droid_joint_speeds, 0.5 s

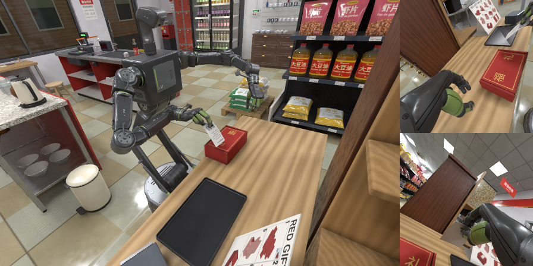R joints 45 43 -85 135 -46 -91 87, 459 -124 1007, 84 -3 -54, 54 -4 84, 0, tips 15 40 123, 24 51 125, 6 53 124, -10 43 56, -22 42 51. L joints 83 55 -87 91 102 -50 -2, 531 193 968, -16 -21 -96, -80 61 0, 26, tips 15 -26 124, 24 -68 126, 6 -68 125, -10 -40 66, -22 -39 60. Torso joints 435. Base. Camera 868 -758 1477, -49 67 -56, 83 56 -7

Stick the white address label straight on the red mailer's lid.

[-0.02, -0.63, -0.10, -0.40, -0.16, -0.14, -0.14, 1.00, 0.000, 0.000, 0.000, 0.000, 0.000, 0.000, 0.000, 0.000, 0.000, 0.000, 0.000, 0.000, 0.000, 0.000, 0.000, 0.01, 0.00, 0.00, 0.01, 0.00, 0.00, 0.01, 0.73, 0.000, 0.000, 0.000, 0.000, 0.000, 0.000, 0.000, 0.000, 0.000, 0.000, 0.000, 0.000, 0.000, 0.000, 0.000, -0.003, 0.000, 0.000, 0.000]
